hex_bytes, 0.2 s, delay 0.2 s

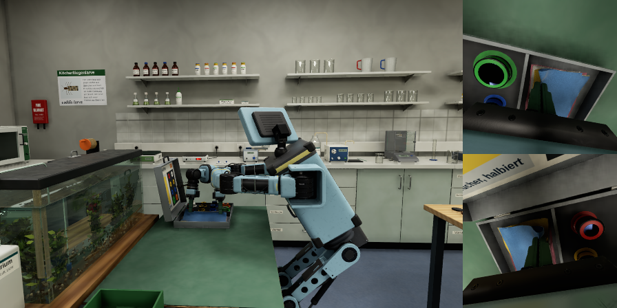R -243 526 1675, -8 97 -21, 6 22 97, 2. L -67 535 1663, 0 99 -13, -6 -13 -99, 2. Base. Camera 579, 0 12 99, 100 1 0

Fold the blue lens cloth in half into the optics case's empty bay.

800800800800800800FFF800800800800800800FD6800800800
